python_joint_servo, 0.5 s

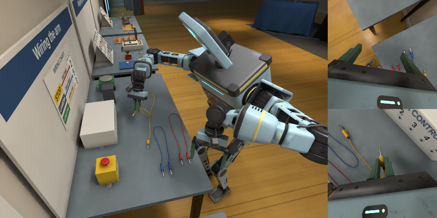R joints 119 64 -89 116 83 -67 15, 524 -260 103, 31 25 -92, 62 -78 0, 14. L joints 150 62 -106 127 -91 92 -83, 455 305 192, 25 17 -95, 56 -83 0, 110. Torso joints 348. Base. Camera 832 641 818, -39 -69 -61, -87 50 -2
right.servo_j([2.080, 1.114, -1.548, 2.027, 1.455, -1.171, 0.259])
right.gripper.move(0.014)
left.servo_j([2.625, 1.075, -1.850, 2.215, -1.587, 1.612, -1.444])
left.gripper.move(0.110)
torso.move(0.348)
base.move(0.000, 0.000, 0.000)

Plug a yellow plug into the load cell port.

right.servo_j([2.066, 1.466, -1.535, 2.088, 1.466, -1.171, 0.254])
right.gripper.move(0.000)
left.servo_j([2.626, 1.074, -1.849, 2.214, -1.586, 1.614, -1.444])
